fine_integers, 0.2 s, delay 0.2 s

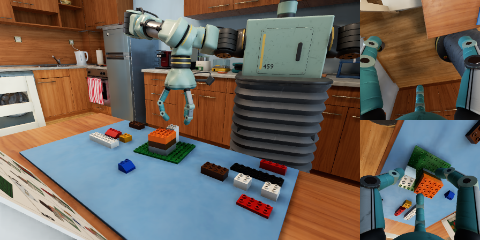R 381 -299 868, 3 0 -100, 98 -19 3, 65, tips 0 -41 147, 35 20 147, -35 20 147. L 496 300 1010, 0 0 -100, 0 -100 0, 142, tips 0 82 147, 71 -41 147, -71 -41 147. Base. Camera 945 -98 1050, -90 -32 -31, -34 94 0
38065,-29908,86776,24067,19891,289,6511,0,-4116,14701,3493,2004,14669,-3479,2021,14663,49577,30029,101050,-31411,-3,18,14210,0,8201,14657,7109,-4106,14652,-7111,-4101,14653,0,0,0

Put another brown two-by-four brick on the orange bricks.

44643,-20839,83533,24801,19143,115,8405,0,-5048,14686,4334,2526,14649,-4317,2529,14644,49680,30096,100961,-31420,-3,15,14210,0,8202,14656,7109,-4106,14653,-7111,-4101,14653,5,8,0
